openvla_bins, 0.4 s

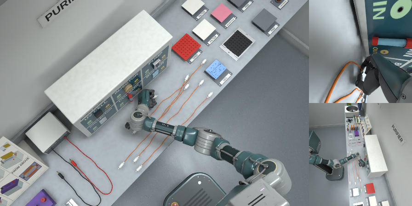R -2 -29 1549, 67 -14 73, -45 -86 25, 2, tips 18 34 105, 19 59 107, 6 43 70, -10 40 62, -21 39 56. Base. Camera 1483, 1 -28 -96

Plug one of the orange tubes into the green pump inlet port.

128 128 128 128 128 128 0 128 128 128 128 128 128 128 128 124 128 128 126 127 129 126 128 128 128
